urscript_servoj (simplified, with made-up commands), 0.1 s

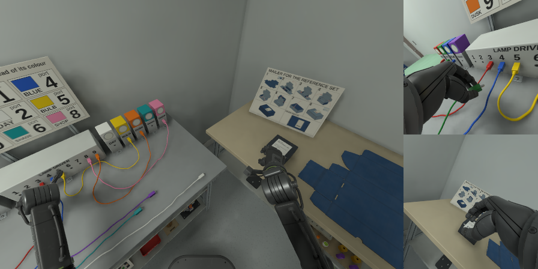R joints -11 20 -13 133 -24 -65 58, 466 -231 1015, 52 2 -85, 76 -48 45, 21, tips 13 22 104, 20 56 106, 5 57 105, -8 34 56, -18 33 50. L joints -9 12 38 109 -20 -75 68, 333 575 926, 25 19 -95, 11 -98 -16, 7, tips 12 -29 104, 20 -49 105, 4 -50 105, -8 -36 47, -18 -35 43. Torso joints 845. Base. Head 0 48. Camera 130 1 1513, 67 0 -74, 0 -100 0
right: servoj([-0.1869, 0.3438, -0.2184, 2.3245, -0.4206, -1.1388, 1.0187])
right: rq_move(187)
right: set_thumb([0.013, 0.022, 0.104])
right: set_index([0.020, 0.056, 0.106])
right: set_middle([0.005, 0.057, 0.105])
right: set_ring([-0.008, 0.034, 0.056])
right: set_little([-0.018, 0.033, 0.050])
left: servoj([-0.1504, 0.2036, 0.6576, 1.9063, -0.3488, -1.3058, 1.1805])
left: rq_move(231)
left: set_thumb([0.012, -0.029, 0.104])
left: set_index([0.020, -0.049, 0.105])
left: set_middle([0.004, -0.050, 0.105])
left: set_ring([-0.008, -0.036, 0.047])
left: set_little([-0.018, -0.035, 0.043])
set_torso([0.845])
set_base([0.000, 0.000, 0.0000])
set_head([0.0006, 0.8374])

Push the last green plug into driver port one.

right: servoj([-0.1860, 0.3438, -0.2184, 2.3248, -0.4200, -1.1401, 1.0181])
right: set_thumb([0.013, 0.022, 0.105])
right: set_index([0.020, 0.057, 0.106])
right: set_little([-0.017, 0.033, 0.049])
left: servoj([-0.0454, 0.2060, 0.7416, 1.8138, -0.4354, -1.3872, 1.2445])
left: rq_move(255)
left: set_thumb([0.016, -0.054, 0.093])
left: set_index([0.018, -0.036, 0.101])
left: set_middle([0.004, -0.039, 0.100])
left: set_ring([-0.008, -0.037, 0.047])
set_base([0.000, 0.000, -0.0004])
